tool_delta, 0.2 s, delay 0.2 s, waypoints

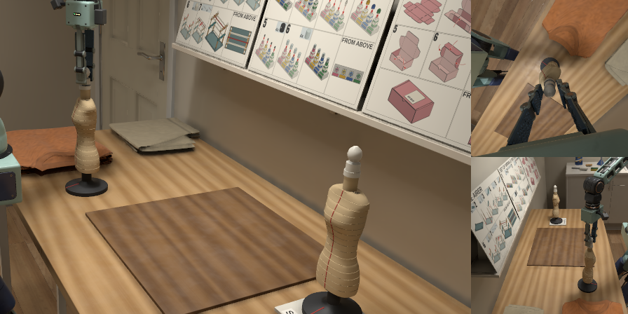R -360 319 1457, -1 100 -1, 13 1 99, 35. Base. Camera 634, 2 33 94, 100 -7 0

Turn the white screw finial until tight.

R499500500500499446500 B500500500
